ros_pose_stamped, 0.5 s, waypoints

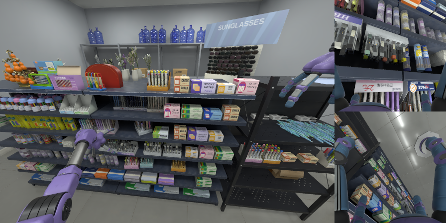R 432 -662 1404, 0 0 -100, 0 100 0, 195, tips 0 -110 179, 109 0 179, 0 109 179, -109 0 179. L 917 410 924, 65 8 -76, -63 63 -47, 195, tips 0 137 159, 138 0 162, -1 -139 161, -138 0 162. Camera 111 -15 1562, 89 -15 -43, -16 -99 0
right_pose: {position: {x: 0.4321, y: -0.6620, z: 1.4042}, orientation: {x: 0.000, y: -1.000, z: 0.000, w: 0.000}}
right_gripper: {position: 0.1954}
right_thumb: {thumb_x: 0.0000, thumb_y: -0.1096, thumb_z: 0.1789}
right_index: {index_x: 0.1094, index_y: 0.0000, index_z: 0.1790}
right_middle: {middle_x: 0.0000, middle_y: 0.1094, middle_z: 0.1790}
right_ring: {ring_x: -0.1094, ring_y: 0.0000, ring_z: 0.1790}
left_pose: {position: {x: 0.9169, y: 0.4095, z: 0.9244}, orientation: {x: -0.417, y: 0.840, z: -0.115, w: 0.328}}
left_gripper: {position: 0.1954}
left_thumb: {thumb_x: 0.0000, thumb_y: 0.1366, thumb_z: 0.1588}
left_index: {index_x: 0.1378, index_y: 0.0000, index_z: 0.1618}
left_middle: {middle_x: -0.0011, middle_y: -0.1389, middle_z: 0.1611}
left_ring: {ring_x: -0.1379, ring_y: 0.0002, ring_z: 0.1617}

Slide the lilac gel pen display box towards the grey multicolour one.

right_pose: {position: {x: 0.4323, y: -0.6622, z: 1.4040}, orientation: {x: 0.000, y: -1.000, z: 0.000, w: 0.000}}
left_pose: {position: {x: 0.9056, y: 0.3766, z: 0.9229}, orientation: {x: -0.432, y: 0.834, z: -0.105, w: 0.326}}
left_thumb: {thumb_x: 0.0000, thumb_y: 0.1365, thumb_z: 0.1588}
left_index: {index_x: 0.1381, index_y: 0.0000, index_z: 0.1616}
left_middle: {middle_x: 0.0003, middle_y: -0.1372, middle_z: 0.1623}
left_ring: {ring_x: -0.1377, ring_y: 0.0002, ring_z: 0.1613}
